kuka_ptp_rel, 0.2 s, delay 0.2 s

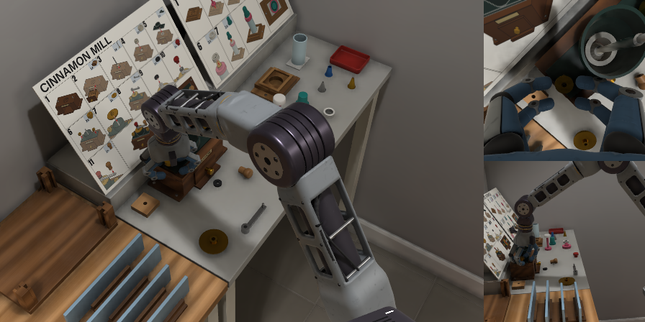R joints 14 29 92 -7 48 121, 915 -170 75, 15 -13 -98, -65 -76 1, 32, tips 18 -24 131, 18 24 131, -18 24 131, -18 -24 131. Torso joints 314. Camera 252 534 1194, 36 -55 -75, -83 -55 1

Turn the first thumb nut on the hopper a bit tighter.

PTP_REL {A1 0.00, A2 -0.02, A3 0.08, A4 -0.01, A5 -0.06, A6 0.01}
GRIP(29.4)
SET_thumb({thumb_x 0.0, thumb_y 1.8, thumb_z 0.0})
SET_index({index_x 0.0, index_y -2.3, index_z -0.1})
SET_middle({middle_x 0.0, middle_y -2.3, middle_z -0.1})
SET_ring({ring_x 0.0, ring_y 1.9, ring_z -0.2})
